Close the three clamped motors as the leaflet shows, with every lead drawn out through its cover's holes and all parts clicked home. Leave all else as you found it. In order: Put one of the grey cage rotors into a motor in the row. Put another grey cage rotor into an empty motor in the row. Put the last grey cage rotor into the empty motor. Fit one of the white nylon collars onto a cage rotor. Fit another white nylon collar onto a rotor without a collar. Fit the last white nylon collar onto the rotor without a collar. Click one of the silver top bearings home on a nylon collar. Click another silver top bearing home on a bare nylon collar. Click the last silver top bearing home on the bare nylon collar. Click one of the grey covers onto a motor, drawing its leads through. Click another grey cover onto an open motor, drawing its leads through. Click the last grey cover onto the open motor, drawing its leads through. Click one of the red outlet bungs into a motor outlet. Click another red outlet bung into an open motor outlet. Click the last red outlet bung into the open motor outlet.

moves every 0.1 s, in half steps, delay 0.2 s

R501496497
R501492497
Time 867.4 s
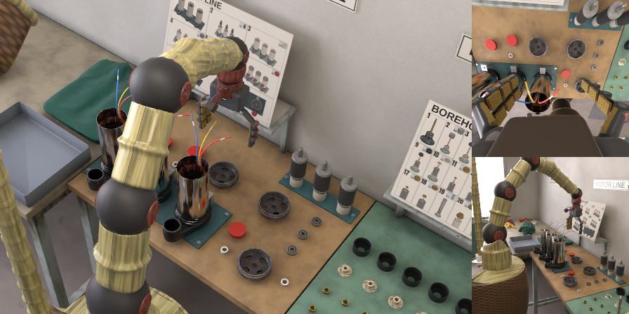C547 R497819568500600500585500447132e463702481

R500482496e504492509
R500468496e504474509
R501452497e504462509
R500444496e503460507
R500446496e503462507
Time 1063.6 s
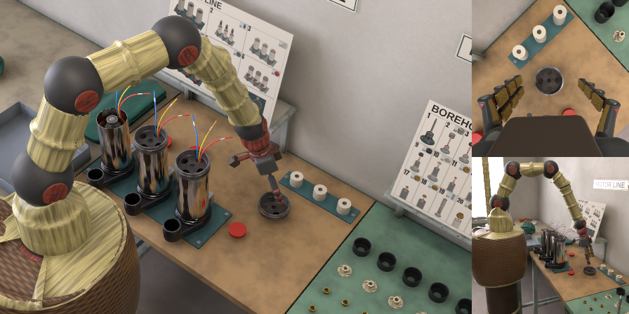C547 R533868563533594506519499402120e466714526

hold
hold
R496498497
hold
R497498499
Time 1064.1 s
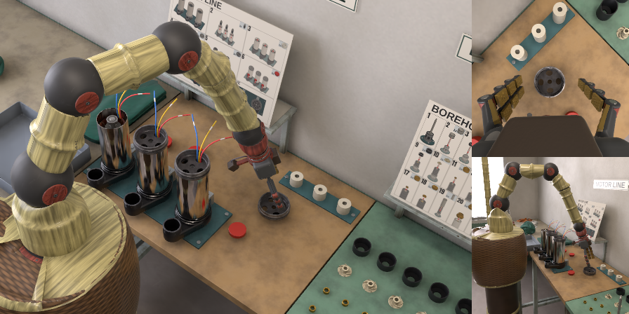C547 R534870563534594507518500402120e466715526

R498506501
R497516502
R496532500500498500500
R494542501
R494544501500498500500
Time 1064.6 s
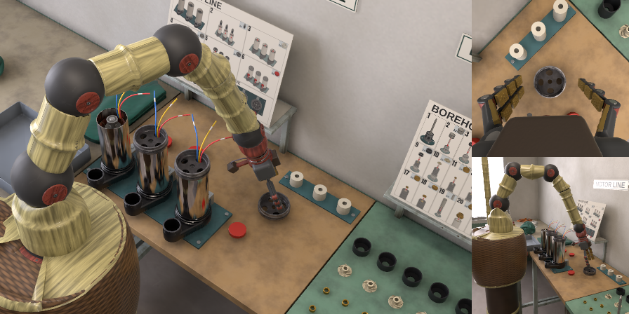C547 R533875563534594507519500402120e467719527

R497538502
R497534499
R496534497
R497526499
R497520499
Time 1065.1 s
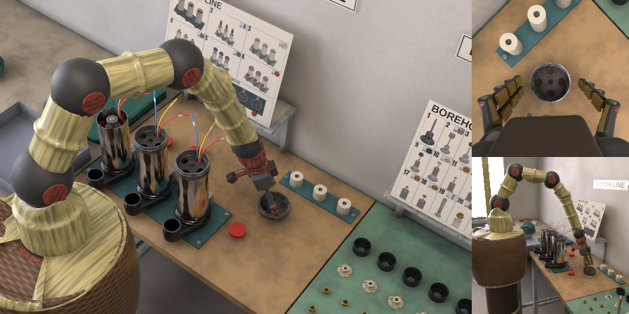C547 R533885564534594507520500402120e468729528

hold
hold
hold
R497496499500500500464
hold
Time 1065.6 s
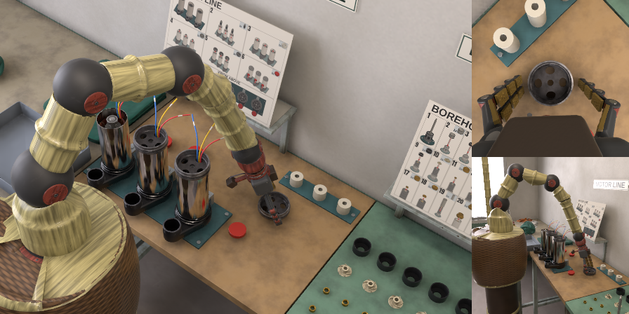C547 R533888564534594507520500402120e467732528

hold
hold
hold
hold
hold
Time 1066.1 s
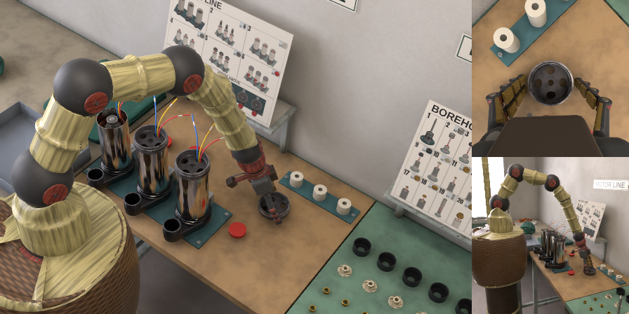C547 R533888564533594507520500402100e468732528

hold
hold
hold
hold
hold
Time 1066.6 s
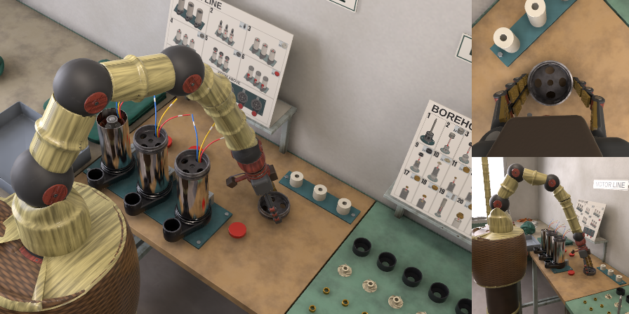C547 R533888564533594507520500402096e468732528

hold
R497488499500498500500
R496474500498498501500
R492452507496496500500
R485436515492492502500
R474428531488486502500
R462428546482482505500
R448436563479480507500
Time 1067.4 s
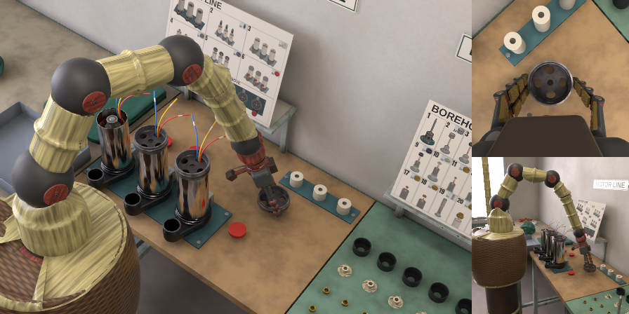C547 R530876567532595504526495404096e466720531

R439444572477478508500
R432446572480478509500
R431442566480478509500
R429436558481478511500
R427434554481478511500
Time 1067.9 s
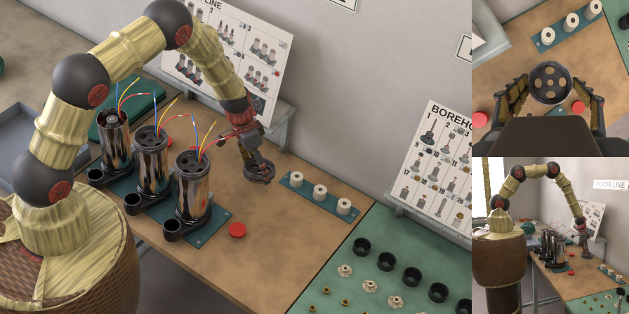C547 R516861585527596492545480413096e457709545

R427430550481478511500
R427428545480478513500
R427428542480478513500
R427428541483478514500
R427428541483478514500
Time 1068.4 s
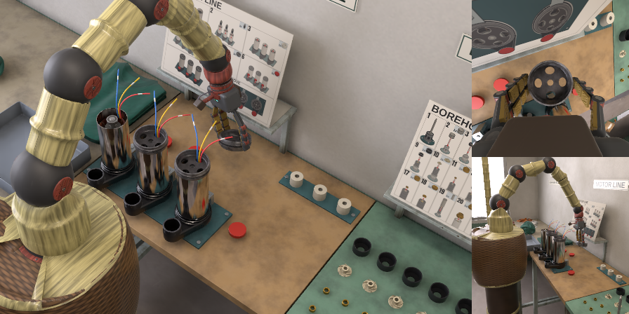C547 R499845597521596481562472426096e445700551

R427428542483478514500
R427432545481480515500
R425436546481480515500
R432442542485480515500
R439452538487484514500
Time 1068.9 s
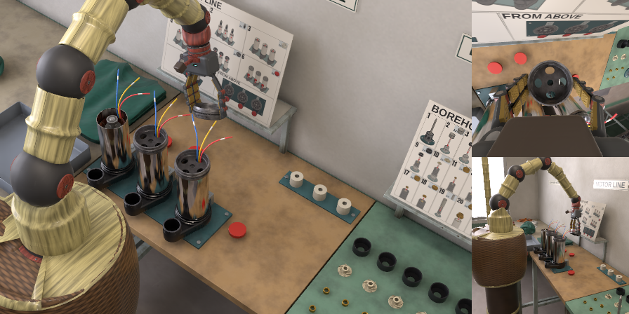C547 R479828608514594469578470445096e434697556

R447458532488486511500
R448460531488486511500
R438458532489484513500
R425452537488482516500
R413452537485482518500
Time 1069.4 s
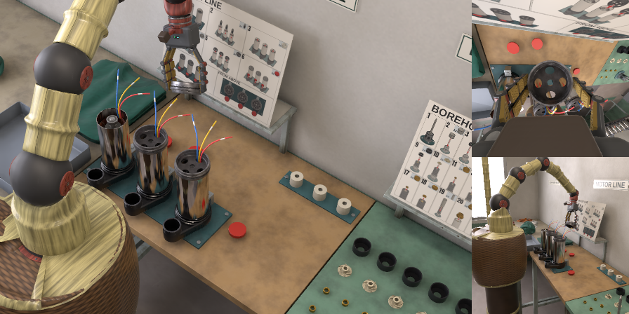C547 R464817619509591460588474461096e427698562

R409452534485482518500
R405458527486480519500
R402460522486480519500
R402464518486482519500
R406470516486484519500
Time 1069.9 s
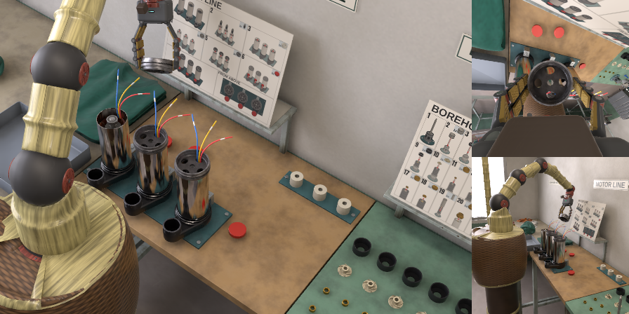C547 R440805628503587450597485480096e417702569

R419480511489486517500
R435492506492490514500
R460502502494494510500
R477508499497496506500
hold
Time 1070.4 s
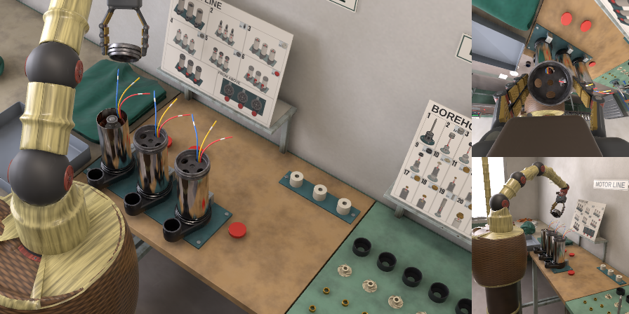C547 R419801633498581442600499495096e410708574

R498500497
hold
hold
hold
hold
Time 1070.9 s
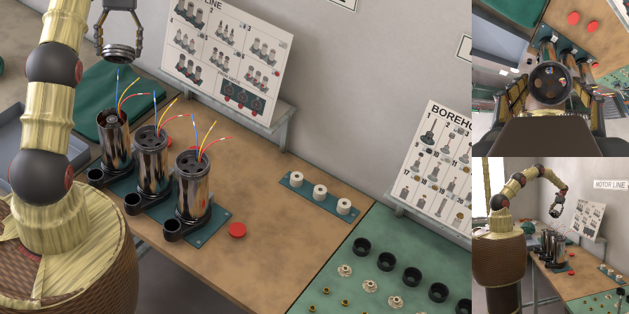C547 R417802633498581441600500496096e409709575

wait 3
R499500487
R499504478498500501500
R500508470
R500508468496500500500
R500506468495500498500
R501504470493500499500
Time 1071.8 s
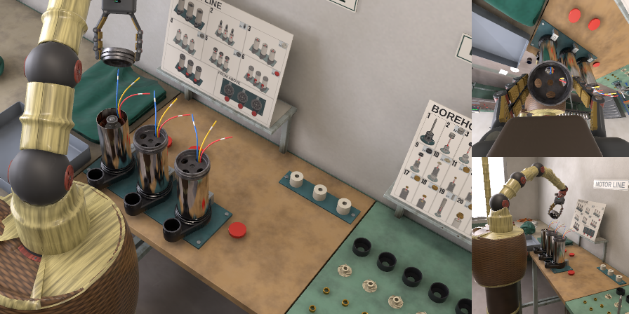C547 R417805628497580440600500496096e409707573

R509504475491500500500
R518502479489500501500
R528500489489500501500
R535498497491500500500
R536496498493500499500
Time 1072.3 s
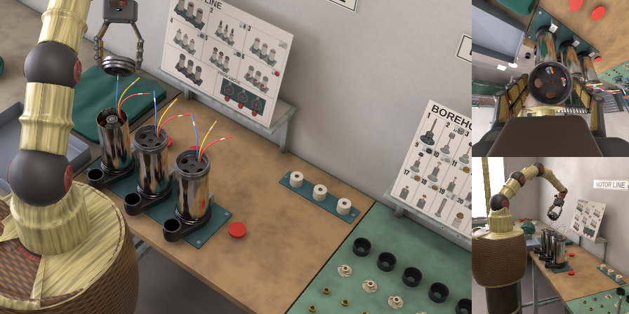C547 R420806623497575434600500496096e411709574

R536494494493500499500
R533494489496502500500
R532496484497504499500
R528496480497504499500
R522498478500506500500
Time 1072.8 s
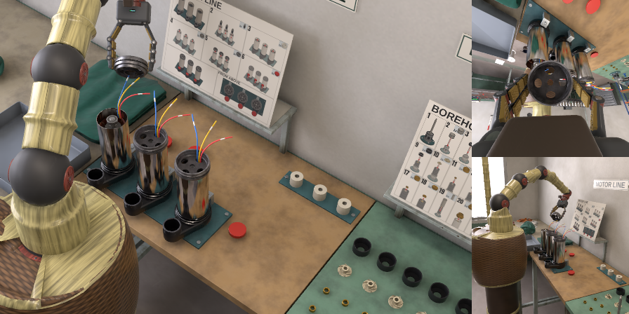C547 R429806622496571430600500494096e416713576

R514500476500510500500
R509502475500516500500
R506502474500522500500
R504502475500530500500
R511504475500534500500
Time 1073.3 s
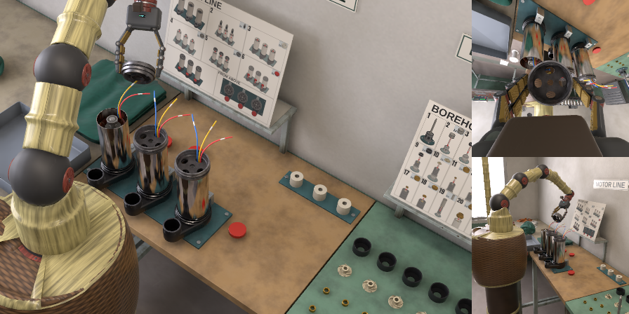C547 R433807617489571430599500485096e421710573

R520504478500538500500
R525502479500538500500
R526500477500538500500
R524498473500536500500
R519496469500536500500
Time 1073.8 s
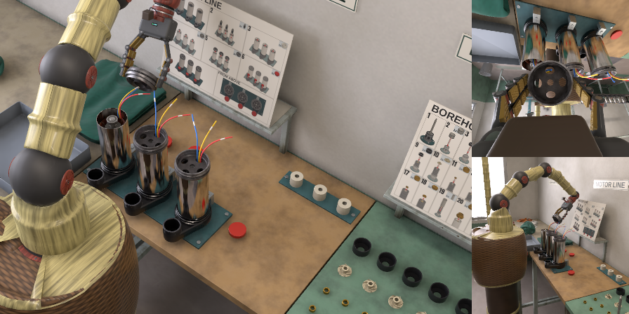C547 R437809612468571437589500454096e431708568

R517494468502536499500
R512494468502536499500
R508496468500532500500
R503498469500528500500
R499498473500530500500
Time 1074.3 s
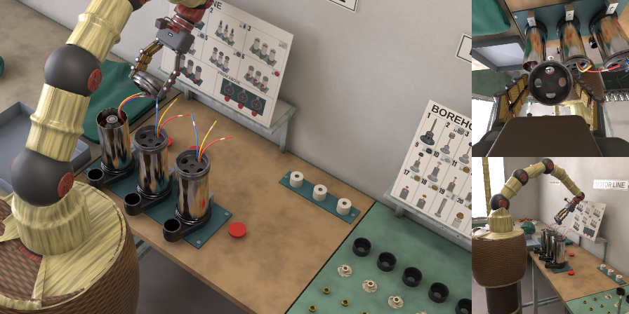C547 R442809605449571451569500427096e439701559

R495498478500532500500
R491498487500532500500
R487498493500532500500
R486498499500526500500
R488496502502518499500
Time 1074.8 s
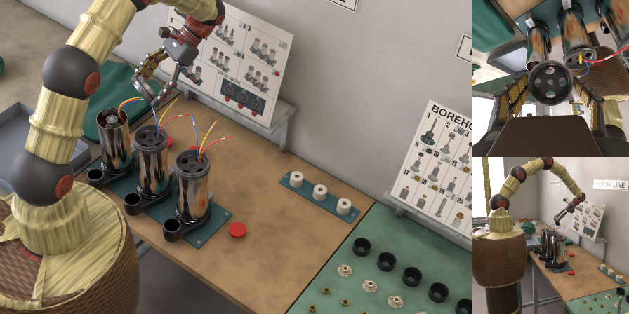C547 R440810601438571467546499411096e442695551

R487492505503508494500
R483488507507498487500
R477484508510490481500
R473482508512486477500
R470484508512480477500
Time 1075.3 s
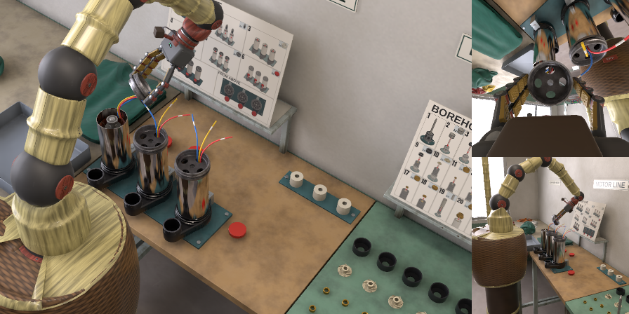C547 R437808603439576476537500407096e437689547

R469484506512474477500
R469486506513470479500
R471484505512470480500
R471488505508468486500
R472492507507464492500
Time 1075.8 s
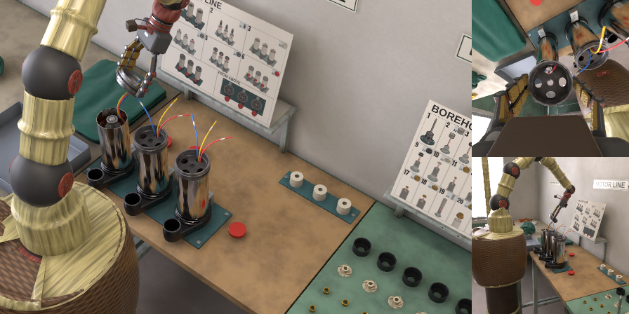C547 R428805606464590475558500419096e423681544

R473496506504466495500
R478496505505472497500
R485496502503480498500
R492496498502488499500
R496496497
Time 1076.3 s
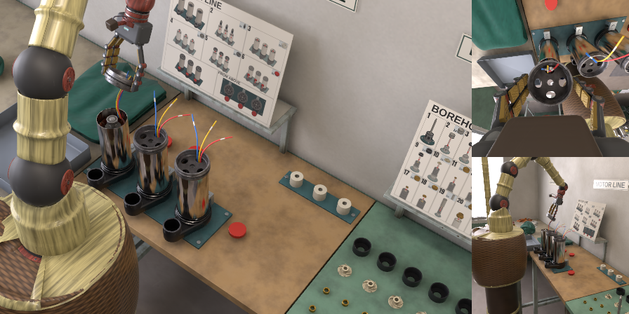C547 R421805608476593471577500436096e416680545

hold
hold
R501496497500498500500
hold
hold
